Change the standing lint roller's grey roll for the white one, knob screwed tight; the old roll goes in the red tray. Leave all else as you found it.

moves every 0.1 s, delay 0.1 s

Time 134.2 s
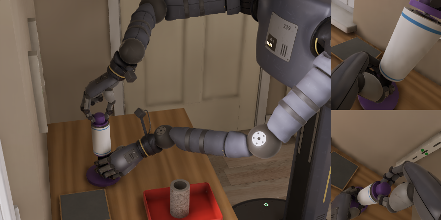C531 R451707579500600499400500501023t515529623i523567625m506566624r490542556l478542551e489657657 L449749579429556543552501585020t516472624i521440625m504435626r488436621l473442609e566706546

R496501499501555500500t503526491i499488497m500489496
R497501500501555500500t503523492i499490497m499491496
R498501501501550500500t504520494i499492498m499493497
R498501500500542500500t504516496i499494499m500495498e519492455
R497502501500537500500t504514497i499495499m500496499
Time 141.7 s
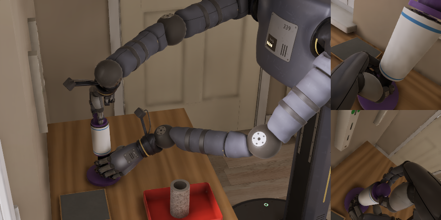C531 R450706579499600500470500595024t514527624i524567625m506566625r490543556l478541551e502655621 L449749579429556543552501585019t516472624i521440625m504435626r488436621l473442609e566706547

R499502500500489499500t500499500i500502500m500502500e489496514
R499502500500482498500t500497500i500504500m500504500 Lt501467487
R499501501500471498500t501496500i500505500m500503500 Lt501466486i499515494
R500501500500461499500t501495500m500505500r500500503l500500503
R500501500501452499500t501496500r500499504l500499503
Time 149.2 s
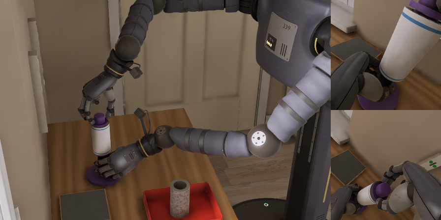C531 R451707580500600501415500448037t515521624i524573625m506573625r490541565l478540558e487651671 L449749579429556543552501585019t516472624i522441625m505435625r488436622l473442608e566706547

R498500499499460500500
R498501499500462499500l500499501
R498501499500462499500
R498501499500460500500
R499501499500459500500
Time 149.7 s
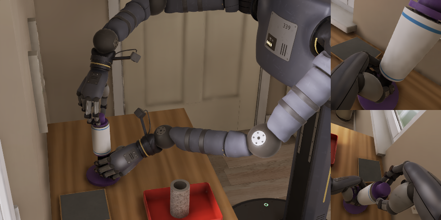C531 R450707580500600501473501404037t515521624i524573625m506573625r490541566l478539560e488654674 L449749579429556543552501585019t516472624i522441625m505435625r488436622l473442608e566705547

R499501498500459500500e502516466
R499501499500458500500
R499502499500458500500
R499500499500470500500
R500501499500487500500
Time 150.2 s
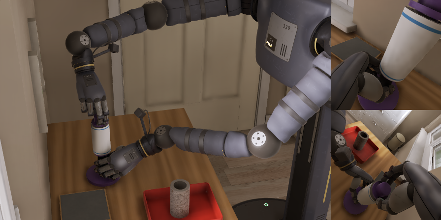C531 R450707579500600500547500412037t515521624i524573625m506573625r490541566l478539560e489659655 L449749579429556543552501585019t516472624i522441625m505435625r488436622l473442608e566706547

hold
R498500501
Rt500501500i500498500m500499500
Rt500504500i500495500m500496500 Lm499512496r501505499l499500501
hold
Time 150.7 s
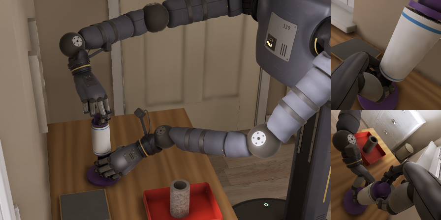C531 R450707579500600500557500418037t515521624i524573625m506573625r490541566l478539560e490658650 L449749579429556543552501585019t516472624i522441625m505435625r488436622l473442608e566706547

R499501500500502500500t500504500i500495500m500496500
R499500501500503500500t500503500i500496500m500496500
R499500501500504500500t500503500i499499500m500496500 Lt501467486l499499500
R498501501500506500500t500505499i499496499m500497499r500500499l501500499
R498501501500510500500t502517495i498490497m500492497r500500497l501501498
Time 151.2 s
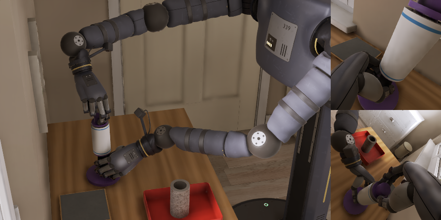C531 R450706579500600500554500416027t515526624i524568626m506569626r490541566l478539560e490658652 L449749579429556543552501585019t516472624i521441625m504435626r489436622l473443609e566706547

R498501501501515500500t503527490i498484495m499487494l501500497 Lt500468487i498514495
R498501501500527500500m499486494r500500497l501500497
R498501501500539500500t503525491i498483495m500485494r500500497l501500497e497500543
R498500501500545500500r500500497
R498500501500544500500t502524491m500486495r500500497l500500498
